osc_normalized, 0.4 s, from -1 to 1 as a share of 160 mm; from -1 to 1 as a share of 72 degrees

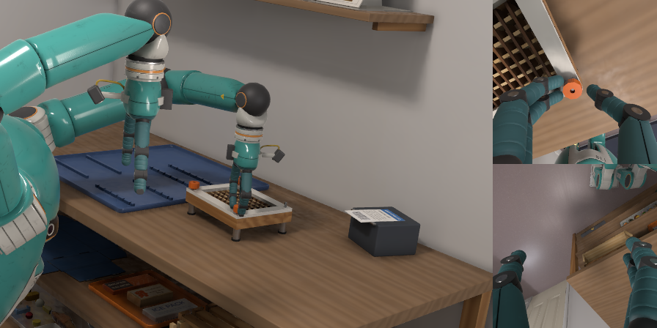R 292 -329 270, 0 0 -100, 0 100 0, 126, tips 0 -75 146, 12 74 147, -12 74 147. L 558 76 83, -1 0 -100, -4 -100 0, 30, tips 0 24 146, 12 -22 146, -12 -23 147. Base. Camera 177 -1576 637, 22 94 -26, 97 -20 11

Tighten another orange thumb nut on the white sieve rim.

[0.000, 0.000, 0.000, 0.000, 0.000, 0.000, -1.00, 0.000, 0.000, 0.000, 0.000, 0.000, 0.000, 0.000, 0.000, 0.000, 0.013, 0.008, 0.003, 0.000, 0.000, 0.640, 0.52, 0.000, 0.000, 0.000, 0.000, 0.000, 0.000, 0.000, 0.000, 0.000, 0.000, 0.000, 0.000]
